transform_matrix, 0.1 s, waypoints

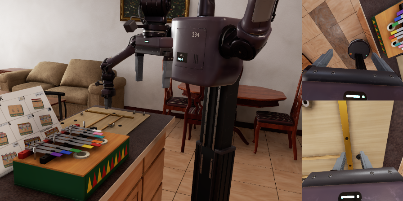R 44 -770 59, 1 1 -100, -84 -54 -1, 40. L 463 176 418, 1 1 -100, 0 -100 -1, 110. Base. Camera 958 776 548, -62 -75 -24, -78 63 5
right matrix: 0.545 -0.839 0.007 0.044 -0.839 -0.545 0.009 -0.770 -0.004 -0.011 -1.000 0.059; gripper: 0.040
left matrix: 1.000 -0.002 0.011 0.463 -0.002 -1.000 0.009 0.176 0.011 -0.009 -1.000 0.418; gripper: 0.110
base: 0.000 0.000 0.000

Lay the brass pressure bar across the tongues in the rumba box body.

right matrix: 0.544 -0.839 0.002 0.051 -0.839 -0.544 0.003 -0.766 -0.002 -0.003 -1.000 0.062
left matrix: 1.000 0.000 -0.001 0.471 0.000 -1.000 0.000 0.183 -0.001 0.000 -1.000 0.413
